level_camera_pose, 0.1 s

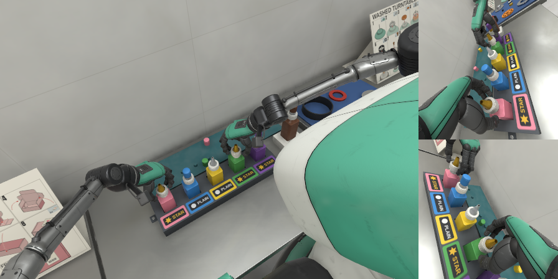R 29 650 519, 1 100 0, -93 1 37, 42, tips 15 18 124, 24 75 125, 6 75 125, -10 41 64, -22 40 57. L -207 648 385, 0 100 -1, -59 -1 -81, 42, tips 15 -18 124, 23 -76 126, 6 -76 125, -10 -40 63, -22 -40 57. Base. Camera 776, -7 74 66, 100 10 0
R507662380501600500407501537042t500500500i500500500m500500500r500500500l500500500 L448662346500600499441499419042t500500500i500500500m500500500r500500500l500500500 B500500500

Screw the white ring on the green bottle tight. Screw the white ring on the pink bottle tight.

R507662380501600500401501513042t500501500r500500501l500500501 L448662346500600499463499407043r500500502l500500501
